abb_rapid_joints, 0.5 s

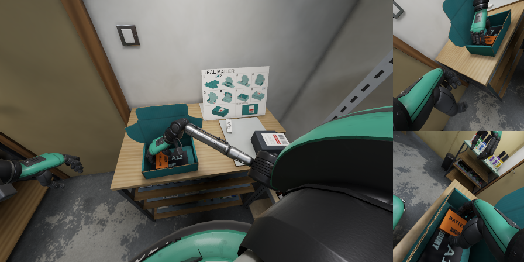R joints 24 24 -34 91 57 -69 -44, 449 -59 858, 0 1 -100, 30 95 1, 51, tips 16 11 125, 21 78 125, 4 78 125, -13 78 121, -27 74 109. L joints 19 50 -19 105 70 -69 -27, 464 242 962, -1 1 -100, -65 76 1, 44, tips 15 -17 125, 22 -76 126, 4 -76 125, -13 -77 121, -28 -79 109. Torso joints 360. Base. Head -29 46. Camera 83 -39 1418, 59 -33 -73, -48 -88 1
T_ROB_R: MoveAbsJ [24.0,23.8,-34.5,90.7,57.3,-68.8,-44.3], vmax, fine, tool0;
T_ROB_R: g_MoveTo 51.4;
T_ROB_R: Set_thumb [15.6,11.2,124.6];
T_ROB_R: Set_index [21.1,77.5,125.5];
T_ROB_R: Set_middle [3.9,77.7,125.5];
T_ROB_R: Set_ring [-13.2,77.8,121.2];
T_ROB_R: Set_little [-27.2,73.7,109.1];
T_ROB_L: MoveAbsJ [19.4,50.5,-19.1,104.9,70.3,-69.1,-26.9], vmax, fine, tool0;
T_ROB_L: g_MoveTo 43.8;
T_ROB_L: Set_thumb [14.9,-17.4,124.5];
T_ROB_L: Set_index [21.5,-76.2,125.6];
T_ROB_L: Set_middle [3.9,-76.3,125.5];
T_ROB_L: Set_ring [-12.7,-77.4,121.3];
T_ROB_L: Set_little [-27.7,-78.7,109.5];
Set_torso [360.3];
Set_base [0.0,0.0,0.0];
Set_head [-28.6,45.8];

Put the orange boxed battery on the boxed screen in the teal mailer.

T_ROB_R: MoveAbsJ [23.8,23.8,-34.5,90.4,57.2,-68.3,-44.6], vmax, fine, tool0;
T_ROB_R: g_MoveTo 59.9;
T_ROB_R: Set_thumb [15.7,5.8,124.6];
T_ROB_R: Set_index [21.2,83.7,125.5];
T_ROB_R: Set_middle [3.9,84.2,125.5];
T_ROB_R: Set_ring [-13.2,83.8,121.3];
T_ROB_R: Set_little [-27.2,80.0,109.1];
T_ROB_L: g_MoveTo 44.0;
T_ROB_L: Set_thumb [15.1,-17.2,124.5];
T_ROB_L: Set_index [21.5,-76.3,125.6];
T_ROB_L: Set_middle [3.9,-76.4,125.5];
T_ROB_L: Set_ring [-12.7,-77.5,121.3];
T_ROB_L: Set_little [-27.8,-78.9,109.5];
